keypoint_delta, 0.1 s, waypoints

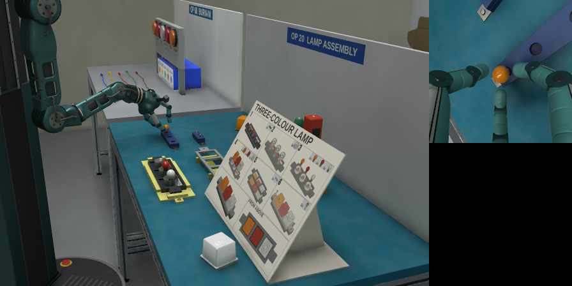R -195 556 1703, 45 84 31, -70 55 -47, 37, tips 0 -26 152, 24 14 153, -23 13 152. Base. Camera 608, 0 35 94, 100 -1 0

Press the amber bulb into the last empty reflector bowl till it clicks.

R504507501502497503495502500t500500500i500500500m500500501 B499500500
